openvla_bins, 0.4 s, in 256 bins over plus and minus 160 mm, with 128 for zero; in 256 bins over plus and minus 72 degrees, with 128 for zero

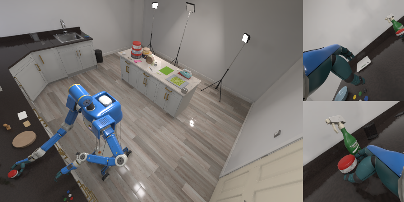R -1219 650 1128, -15 89 -44, -99 -17 -1, 55, tips 15 13 125, 20 82 125, 3 83 125. L -746 630 1055, -54 81 24, 45 4 89, 77, tips 15 -1 124, 21 -93 125, 4 -93 125. Base. Camera 1527, 12 -69 -72

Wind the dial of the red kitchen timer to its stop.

184 109 128 128 128 128 106 128 128 128 128 128 128 128 128 128 104 111 127 155 107 99 206 128 128 128 128 128 128 128 128 128 128 128 128
